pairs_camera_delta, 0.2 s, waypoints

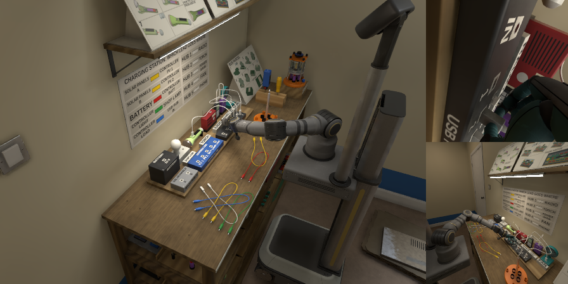R 105 -116 1733, 42 -12 90, -90 -18 39, 1, tips 16 29 91, 15 47 92, 5 38 53. Base. Camera 1002, 0 -80 -60

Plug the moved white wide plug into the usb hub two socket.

position x=+0 y=+2 z=+1 grip=+1 thumb thumb_x=+0 thumb_y=-2 thumb_z=+0 index index_x=+0 index_y=+1 index_z=+0 middle middle_x=+0 middle_y=+0 middle_z=+0 | base forward=+0 left=+0 turn_left=+0.0
